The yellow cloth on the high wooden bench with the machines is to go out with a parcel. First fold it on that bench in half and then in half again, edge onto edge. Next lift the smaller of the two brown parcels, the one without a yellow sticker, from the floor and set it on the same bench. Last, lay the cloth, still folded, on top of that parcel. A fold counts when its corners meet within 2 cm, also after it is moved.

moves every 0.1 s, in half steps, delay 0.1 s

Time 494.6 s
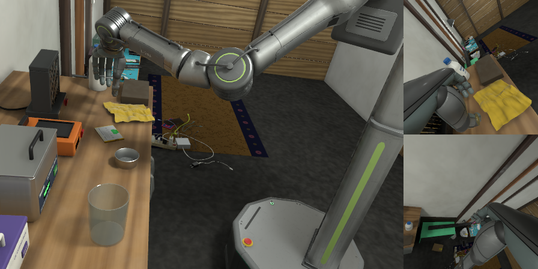C529 R513408618500600500413500550114t518487647i525624648m505625649r485625645l467623622e591419608 L450614507500600500530500405050t518478648i525411649m505411649r485410645l468408630e531567448

L569544532
L585556538500496498500
L585570540
L571576534500496500500
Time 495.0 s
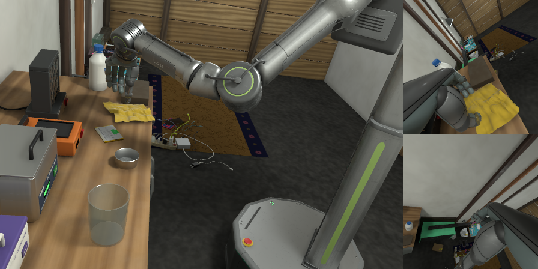C529 R513408618500600500413500550114t518487647i525624648m505625649r485625645l467623622e591419608 L461622512501600500531500405050t518478648i525411649m505411649r485410645l468408630e538574448

L549572523
R506502500 L530560513
L514538506
L506518502
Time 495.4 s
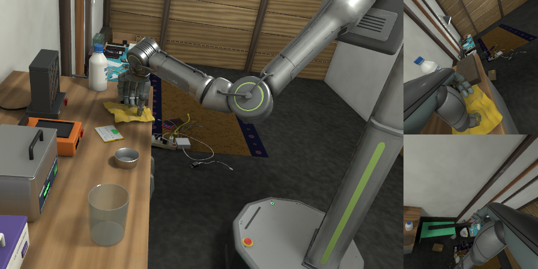C529 R513408618500600500413500550114t518487647i525624648m505625649r485625645l467623622e591419608 L469634516501600500532499405050t518478648i525411649m505411649r485410645l468408630e547583451

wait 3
L502500500
L502502500
L502504500
Li500499501
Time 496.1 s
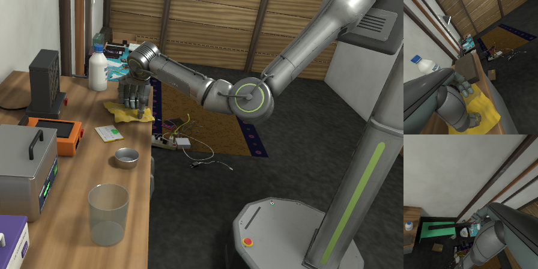C529 R513408618500600500413500550114t518487647i525624648m505625649r485625645l467623622e591419608 L469635516501600500532500405050t518479648i525411649m505411649r485410645l468408630e548584451

Lm500499501
hold
Lt500499501
hold
Lt500499500i500497500
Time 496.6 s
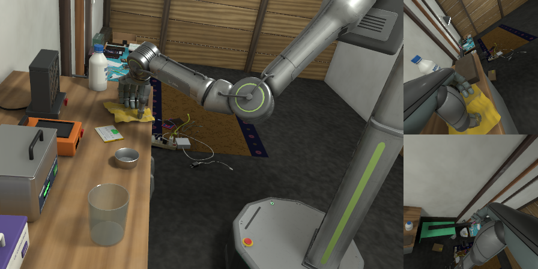C529 R513408618500600500413500550114t518487647i525624648m505625649r485625645l467623622e591419608 L469635516500600500532500405049t518479648i525412649m505411649r485410645l468408630e548584451

Lm500499500
Lt500496500i500503500m500502500r500503500l500501500
Lt500495500i500505500m500505500r500505500l500503500
Lt500495500r500505500
Lt500494500i500505500m500505500r500505500l500503500
